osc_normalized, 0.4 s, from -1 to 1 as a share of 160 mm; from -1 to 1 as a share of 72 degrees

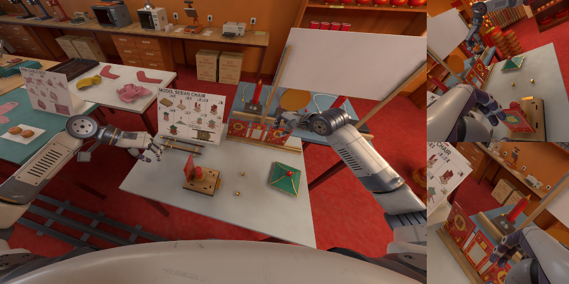R 577 -297 1050, 15 14 -98, 97 16 17, 26, tips 15 25 125, 24 66 126, 6 67 125, -10 40 66, -21 39 60. L 417 231 1062, -6 -23 -97, -23 95 -21, 23, tips 15 -28 124, 24 -66 125, 6 -66 126, -10 -40 66, -21 -39 60. Base. Head 0 51. Camera 127 1 1525, 63 0 -78, 0 -100 0

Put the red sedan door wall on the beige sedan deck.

[0.350, 0.091, -0.114, -0.037, 0.055, -0.142, 0.64, 0.000, 0.027, -0.003, -0.003, -0.010, -0.003, 0.000, -0.011, -0.003, 0.001, -0.003, -0.009, -0.003, 0.001, -0.006, -0.127, 0.333, 0.159, -0.092, 0.013, 0.174, 0.50, 0.000, 0.000, 0.000, 0.000, 0.000, 0.000, 0.000, 0.000, 0.000, 0.000, 0.000, 0.000, 0.000, 0.000, 0.000, 0.000, 0.000, 0.000, 0.000, 0.000]
